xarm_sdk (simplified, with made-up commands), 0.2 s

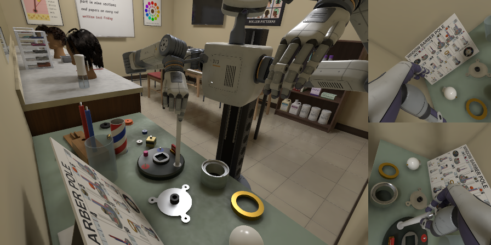R 512 75 222, 0 0 -100, 64 77 0, 7, tips 17 30 125, 16 59 126, 7 45 70, -10 42 61, -22 40 56. L 520 360 383, 0 0 -100, -98 20 0, 96, tips 15 12 123, 21 -106 124, 4 -106 125, -13 -107 122, -28 -104 102. Base. Camera 932 446 470, -69 -58 -44, -66 75 5
right.set_servo_cartesian([512.0, 74.6, 221.8, -180.0, -0.1, 140.4])
right.set_gripper_position(65)
right.move_thumb(16.6, 29.6, 124.9)
right.move_index(15.9, 58.7, 125.7)
right.move_middle(6.6, 45.2, 69.9)
right.move_ring(-9.8, 42.3, 61.4)
right.move_little(-21.8, 40.3, 56.5)
left.set_servo_cartesian([520.3, 359.7, 383.0, -179.9, 0.0, -101.6])
left.set_gripper_position(850)
left.move_thumb(15.0, 12.0, 123.1)
left.move_index(21.1, -105.6, 124.2)
left.move_middle(4.0, -106.2, 125.3)
left.move_ring(-12.6, -106.9, 121.5)
left.move_little(-28.2, -104.4, 102.2)
base.move(0.0, 0.0, 0.0)

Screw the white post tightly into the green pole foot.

right.set_servo_cartesian([512.2, 74.7, 221.8, -180.0, 0.0, 140.3])
right.set_gripper_position(90)
right.move_thumb(12.1, 28.6, 124.3)
right.move_index(18.9, 60.7, 125.2)
right.move_middle(6.6, 45.1, 69.9)
right.move_ring(-9.9, 42.3, 60.6)
right.move_little(-21.6, 40.3, 56.7)
left.set_servo_cartesian([520.4, 359.8, 382.9, -179.9, 0.0, -101.6])
